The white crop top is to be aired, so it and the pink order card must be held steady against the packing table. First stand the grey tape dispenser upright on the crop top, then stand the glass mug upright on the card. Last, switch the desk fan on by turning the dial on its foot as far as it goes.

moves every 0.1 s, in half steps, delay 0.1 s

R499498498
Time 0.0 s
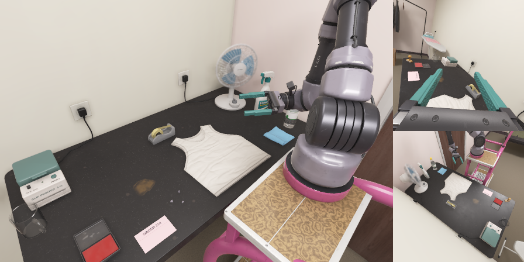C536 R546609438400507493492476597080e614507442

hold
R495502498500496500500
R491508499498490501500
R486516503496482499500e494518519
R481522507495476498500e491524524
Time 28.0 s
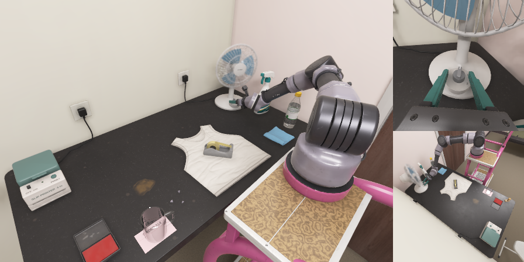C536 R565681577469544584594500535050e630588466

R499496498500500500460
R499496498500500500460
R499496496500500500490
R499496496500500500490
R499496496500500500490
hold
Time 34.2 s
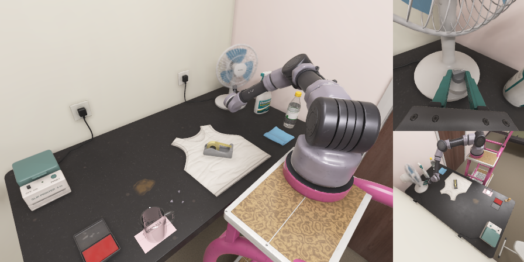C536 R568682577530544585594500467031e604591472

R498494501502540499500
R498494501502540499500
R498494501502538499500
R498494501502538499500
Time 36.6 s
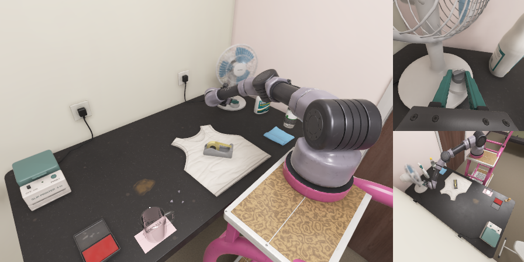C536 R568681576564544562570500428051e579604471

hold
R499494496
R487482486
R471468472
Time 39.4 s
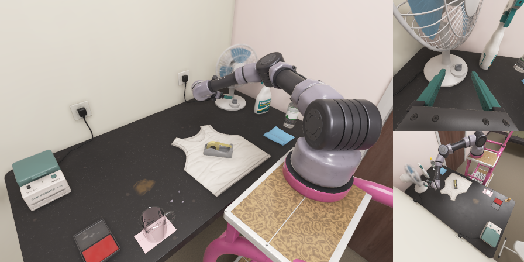C536 R550663559564544563570500428065e580588473

hold
hold
hold
hold
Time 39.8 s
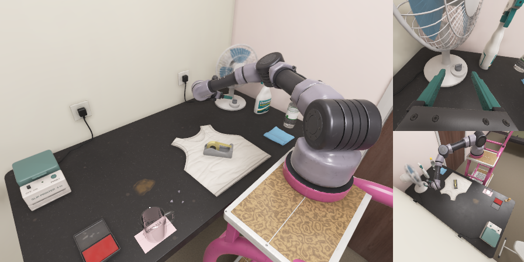C536 R550663559564544563570500428065e580588473

hold
hold
hold
hold
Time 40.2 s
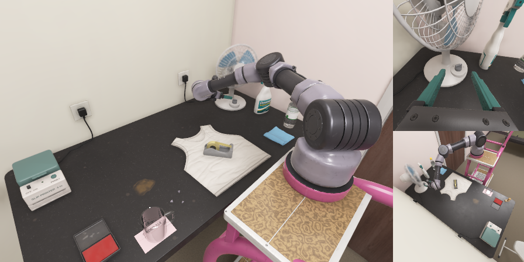C536 R550663559564544563570500428065e580588473

done
